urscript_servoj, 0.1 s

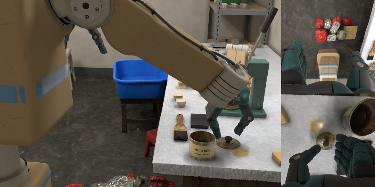R joints 15 54 72 -126 91 80, 454 -605 63, 0 2 -100, 0 100 2, 49, tips 0 -39 180, 43 36 183, 14 36 183, -14 36 183, -43 36 183. L joints 80 -3 37 13 -109 115, 678 -7 289, 0 0 -100, 0 -100 0, 156, tips 0 97 180, 43 -93 183, 14 -93 183, -14 -93 183, -43 -93 183. Torso joints 456. Camera -605 -434 582, 93 13 -35, 13 -99 0
servoj([0.2541, 0.9464, 1.2605, -2.2019, 1.5860, 1.3940]) # right
rq_move(175) # right
set_thumb([0.000, -0.039, 0.180]) # right
set_index([0.043, 0.036, 0.183]) # right
set_middle([0.014, 0.036, 0.183]) # right
set_ring([-0.014, 0.036, 0.183]) # right
set_little([-0.043, 0.036, 0.183]) # right
servoj([1.3959, -0.0564, 0.6427, 0.2209, -1.9009, 2.0117]) # left
rq_move(0) # left
set_thumb([0.000, 0.097, 0.180]) # left
set_index([0.043, -0.093, 0.183]) # left
set_middle([0.014, -0.093, 0.183]) # left
set_ring([-0.014, -0.093, 0.183]) # left
set_little([-0.043, -0.093, 0.183]) # left
set_torso([0.456])

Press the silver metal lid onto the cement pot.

servoj([0.2414, 0.9465, 1.2584, -2.2094, 1.5739, 1.3877]) # right
set_index([0.043, 0.035, 0.183]) # right
set_middle([0.014, 0.035, 0.183]) # right
set_ring([-0.014, 0.035, 0.183]) # right
set_little([-0.043, 0.035, 0.183]) # right
servoj([1.3956, -0.0565, 0.6439, 0.2203, -1.9012, 2.0119]) # left
